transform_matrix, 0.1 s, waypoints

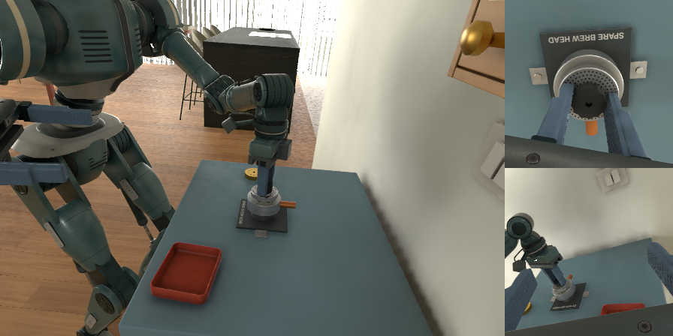R 379 -346 269, 82 56 -7, 54 -82 -19, 110. L 524 -22 81, 0 1 -100, -5 100 1, 31. Base. Camera 717 -585 431, -33 82 -46, 91 40 6
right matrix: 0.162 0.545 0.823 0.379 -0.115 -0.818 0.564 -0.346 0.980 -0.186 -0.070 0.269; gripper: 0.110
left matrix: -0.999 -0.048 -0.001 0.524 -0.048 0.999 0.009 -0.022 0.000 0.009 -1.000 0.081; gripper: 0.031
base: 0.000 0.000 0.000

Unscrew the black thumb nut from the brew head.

right matrix: 0.162 0.545 0.823 0.379 -0.115 -0.818 0.564 -0.347 0.980 -0.185 -0.070 0.269
left matrix: -0.841 -0.541 0.010 0.522 -0.541 0.841 0.016 -0.023 -0.017 0.008 -1.000 0.080; gripper: 0.000
